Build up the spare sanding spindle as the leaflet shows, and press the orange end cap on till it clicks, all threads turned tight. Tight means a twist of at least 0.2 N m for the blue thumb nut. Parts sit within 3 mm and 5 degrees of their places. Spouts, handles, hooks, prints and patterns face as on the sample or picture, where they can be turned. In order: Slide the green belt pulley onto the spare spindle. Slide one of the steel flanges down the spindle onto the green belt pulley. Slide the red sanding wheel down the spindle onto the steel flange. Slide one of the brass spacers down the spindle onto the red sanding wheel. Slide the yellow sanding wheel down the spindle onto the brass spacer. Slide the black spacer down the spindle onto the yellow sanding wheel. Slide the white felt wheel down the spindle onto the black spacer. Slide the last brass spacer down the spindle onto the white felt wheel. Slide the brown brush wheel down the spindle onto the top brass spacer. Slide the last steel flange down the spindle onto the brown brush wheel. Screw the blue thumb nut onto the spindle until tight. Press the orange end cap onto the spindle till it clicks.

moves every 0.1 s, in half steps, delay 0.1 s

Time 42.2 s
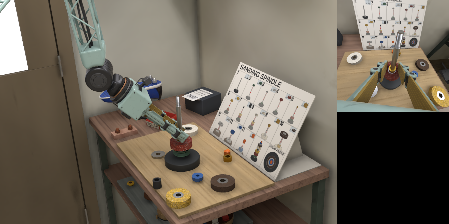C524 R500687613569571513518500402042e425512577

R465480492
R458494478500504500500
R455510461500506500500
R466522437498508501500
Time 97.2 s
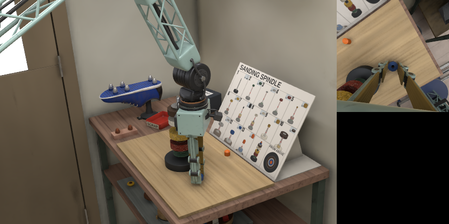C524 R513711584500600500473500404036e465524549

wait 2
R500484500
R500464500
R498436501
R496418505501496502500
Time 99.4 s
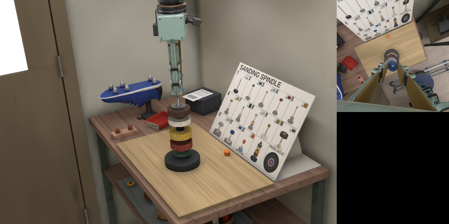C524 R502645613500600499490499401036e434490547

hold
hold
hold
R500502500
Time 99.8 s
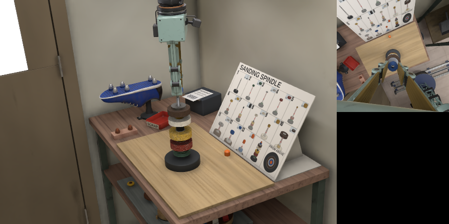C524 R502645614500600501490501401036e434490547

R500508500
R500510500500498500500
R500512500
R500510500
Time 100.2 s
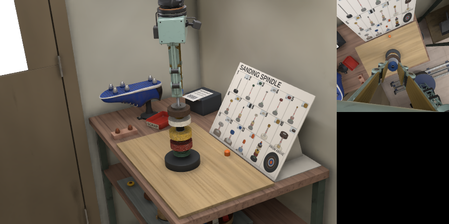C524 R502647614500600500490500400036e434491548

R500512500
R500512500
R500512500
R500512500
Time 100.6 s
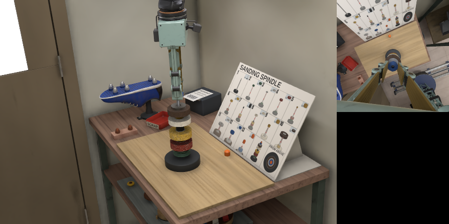C524 R502650614500600500490500400036e435492548

R500510500
R500510500
R500512500
R500512500
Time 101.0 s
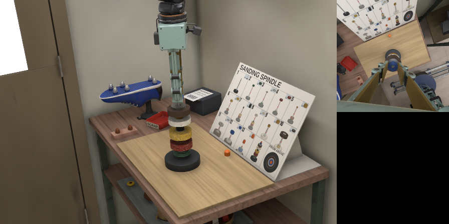C524 R502652614500600500490500400036e436493549

R500510500
R500510500
R500512500
R500500500
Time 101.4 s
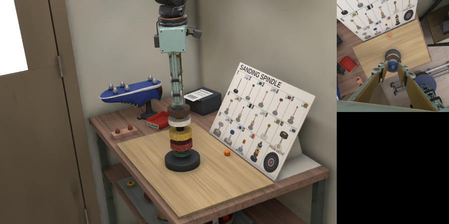C524 R502654614500600500490500400036e437494550

hold
hold
hold
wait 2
R500500500500530500500
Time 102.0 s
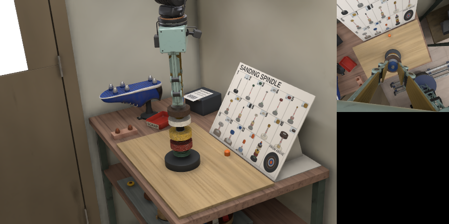C524 R502654614500600500490500400036e437494550

R500500500500560500500
R500500500500574500500
R500500500500578500500
R500500500500580500500
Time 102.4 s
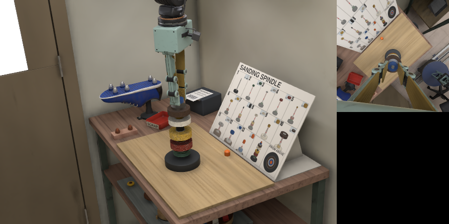C524 R502654613500600500448500414036e437494550

R500500500500580500500
R500500500500578500500
R501500502500578500500
R501500502500580500500
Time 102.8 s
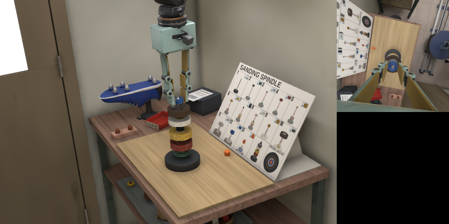C524 R502654613500600500409500459036e436494550

R501500502500580500500
R501500502500580500500
R501500502500580500500
R501500502500580500500
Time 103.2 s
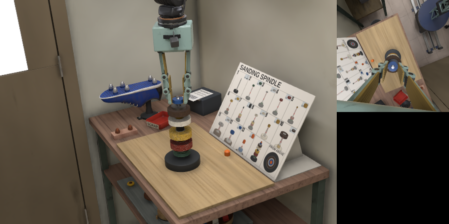C524 R502654613500600500402500519036e436494550

R501500502500580500500
R501500502500580500500
R501500502500580500500
R501500502500580500500
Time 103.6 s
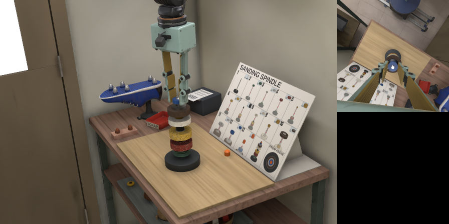C524 R501654613500600500431500572036e436494550

R501500502500580500500
R503500501500580500500
R502500499500580500500
R500500500502580499500
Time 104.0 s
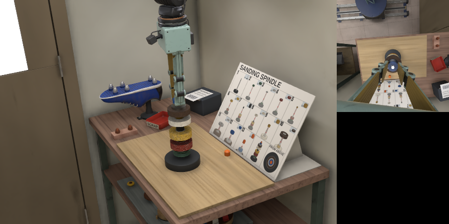C524 R501654614500600500485500599036e437494550

R500500500500580500500
R501500502500580500500
R502500499500580500500
R502500499500580500500
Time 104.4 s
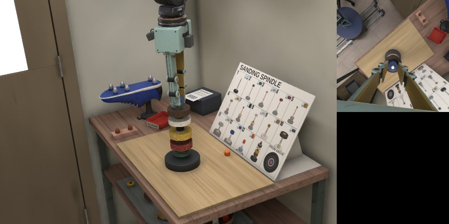C524 R501654614500600500545500590036e437494550

R502500499500580500500
R500500500500580500500
R500500500500580500500
R502500499500580500500
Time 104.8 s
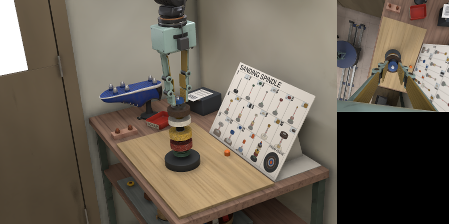C524 R502654614500600500588500547036e437494550

R502500499500580500500
R500500500500580500500
R500500500500580500500
R500500500500576500500
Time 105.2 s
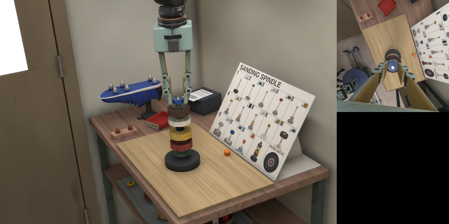C524 R502654614500600500599500488036e437494550

R500500500500568500512
R500500500500546500500
R500500500500516500500
R500500500500474500500
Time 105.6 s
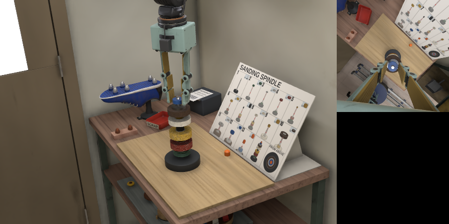C524 R502654614500600500586500448048e436494550

R500500500500440500500
R500500500500426500500
R500500500500422500500
R500500500500420500500
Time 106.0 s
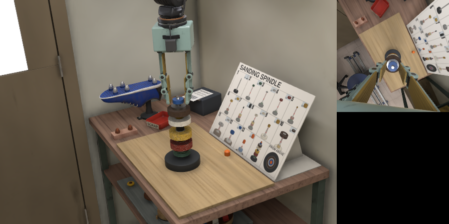C524 R502654614500600500599500490048e437494550

R500500500500420500500
R500500500500420500500
R500500500500420500500
R500500500500420500500
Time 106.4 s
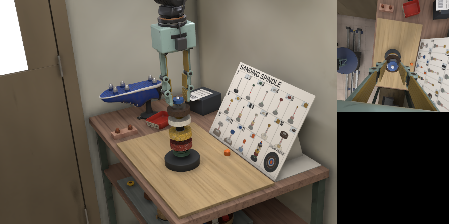C524 R502654614500600500587500549048e437494550

R500500500500420500500
R500500500500420500500
R500500500500420500500
R500500500500420500500
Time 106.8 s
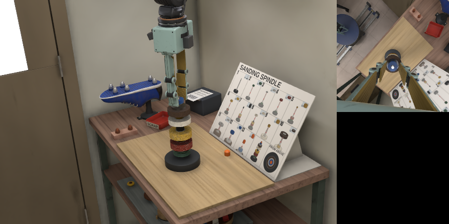C524 R502654614500600500543500590048e437494550

R500500500500422500500
R500500500500420500500
R500500500500420500500
R500500500500420500500
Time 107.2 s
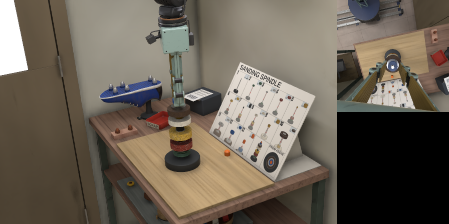C524 R502654614500600500483500599048e437494550

R500500500499420498500
R500500500499420498500
R500500500500422500500
R500500500500422500500
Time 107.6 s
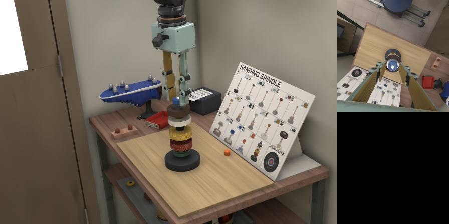C524 R502654614500600500430500571048e436494550

R500500500500420500500
R498500501500420500500
R500500500500420500500
R500500500500420500500
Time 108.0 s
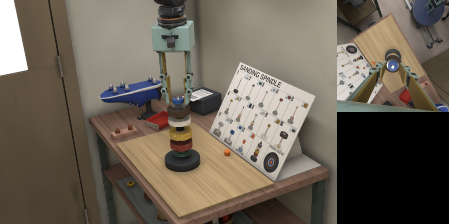C524 R502654614500600500402500518048e436494550

R500500500500420500500
R500500500500420500500
R500500500500420500500
R500500500500422500500
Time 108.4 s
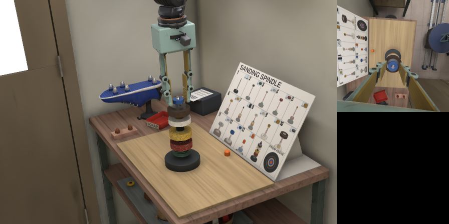C524 R502654614500600500409500458048e437494550

R500500500500420500500
R500500500500420500500
R500500500500420500500
R500500500500422500500
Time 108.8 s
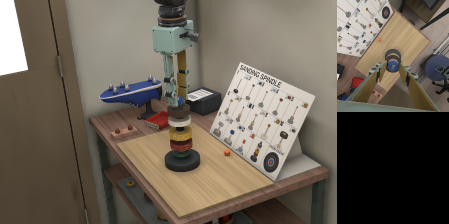C524 R502654614500600500450500413048e437494550

R500500500500420500500
R500500500500420500500
R500500500500422500500
R500500500500424500500
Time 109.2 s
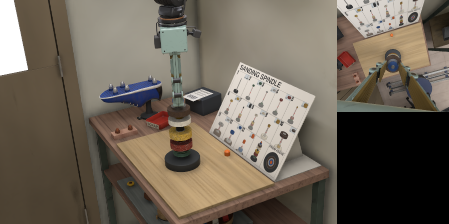C524 R502654614500600500508500400048e437495550

R500500500500434500484
R500500500500460500500
R500500500500484500500
hold
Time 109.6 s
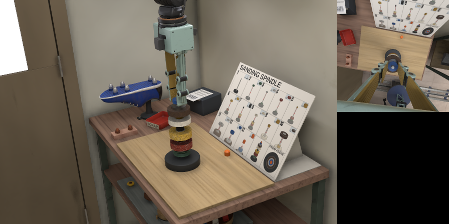C524 R502654614500600500547500412037e437495550

hold
R500500500500500500495
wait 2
R500500500500532500500
R500500500500564500500
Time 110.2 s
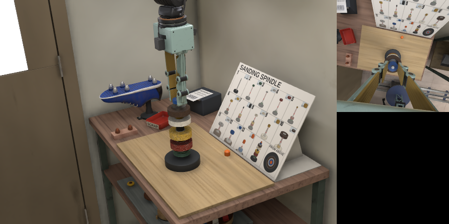C524 R502654614500600500548500412036e437495550

R500500500500576500500
R500500500500578500500
R500500500500580500500
R500500500500580500500
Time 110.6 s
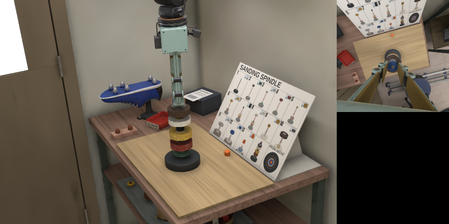C524 R502654614500600500496500400036e437495550

R500500500500580500500
R500500500500580500500
R500500500500580500500
R500500500500580500500
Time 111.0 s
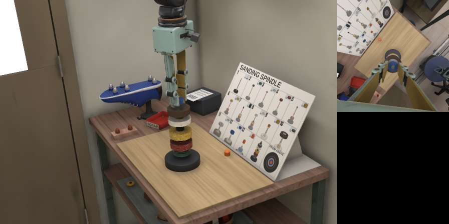C524 R502654614500600500439500421036e437495550

R500500500500578500500
R500500500500578500500
R501500502500580500500
R501500502500580500500
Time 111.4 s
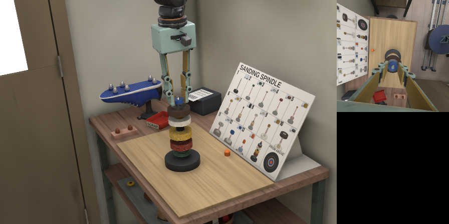C524 R502654613500600500405500469036e437494550

R501500502500580500500
R501500502500580500500
R501500502500580500500
R501500502500580500500
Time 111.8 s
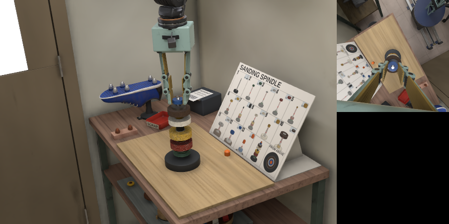C524 R502654613500600500405500530036e437495550

R501500502500580500500
R501500502500578500500
R501500502500578500500
R501500502500580500500
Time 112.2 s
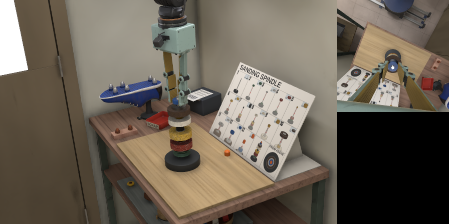C524 R501655614500600500439500579036e437495550

R500500500500580500500
R500500500500580500500
R500500500500580500500
R501500502500580500500
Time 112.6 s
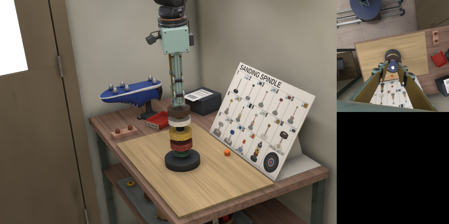C524 R501655614500600500496500600036e437495550

R500500500500580500500
R500500500500580500500
R500500500500580500500
R500500500500580500500
